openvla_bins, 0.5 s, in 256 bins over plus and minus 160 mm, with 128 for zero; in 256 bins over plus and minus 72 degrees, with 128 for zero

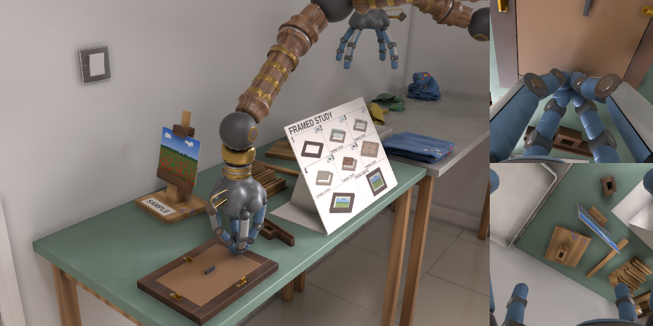R 415 -353 1707, 0 93 37, -71 26 -65, 195, tips 0 -110 179, 109 0 179, 0 109 179, -109 0 179. L -17 193 1165, -1 93 38, -97 9 -25, 0, tips 0 8 180, 9 0 180, -2 -11 180, -10 -3 181. Base. Camera 1433, 0 -93 -37

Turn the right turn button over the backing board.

127 128 127 128 128 128 255 128 128 128 128 128 128 128 128 128 128 128 128 122 113 126 129 148 136 32 128 147 131 146 128 132 128 112 131 108 128 131 128 128 128
